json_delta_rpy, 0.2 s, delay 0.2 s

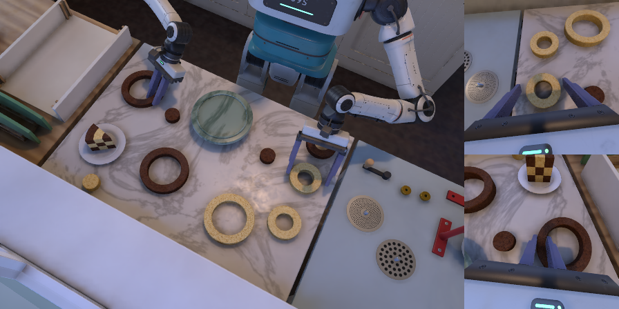R 432 -362 881, 47 -24 -85, -45 -89 0, 24. L 502 213 912, 54 4 -84, 6 -100 0, 111. Base. Camera 980 111 1914, -40 -13 -91, -39 92 4

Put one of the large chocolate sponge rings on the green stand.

{"right": {"position": {"x": 0.0, "y": 0.6, "z": 8.0}, "grip": 0.16}}
